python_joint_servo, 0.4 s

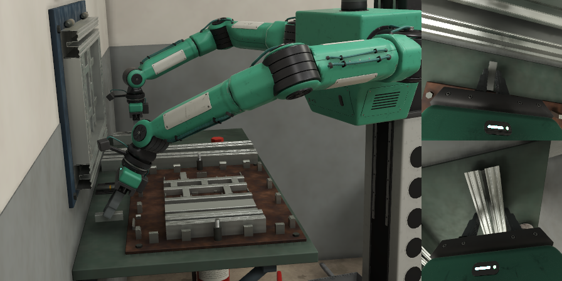R joints 99 80 -122 79 96 -68 16, 508 -672 22, 0 0 -100, -31 -95 0, 56. L joints 93 17 -120 70 -103 39 -130, 805 78 37, 51 -15 -85, -28 -96 0, 18. Torso joints 611. Base. Camera 1105 1434 563, -37 -89 -26, -92 40 -4
right.servo_j([1.736, 1.388, -2.123, 1.384, 1.679, -1.194, 0.280])
right.gripper.move(0.056)
left.servo_j([1.625, 0.293, -2.096, 1.213, -1.801, 0.679, -2.271])
left.gripper.move(0.018)
torso.move(0.611)
base.move(0.000, 0.000, 0.000)

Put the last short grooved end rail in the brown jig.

right.servo_j([1.726, 1.391, -2.106, 1.385, 1.676, -1.200, 0.281])
right.gripper.move(0.046)
left.servo_j([1.735, 0.225, -2.122, 1.511, -2.006, 0.995, -1.533])
left.gripper.move(0.010)
torso.move(0.610)
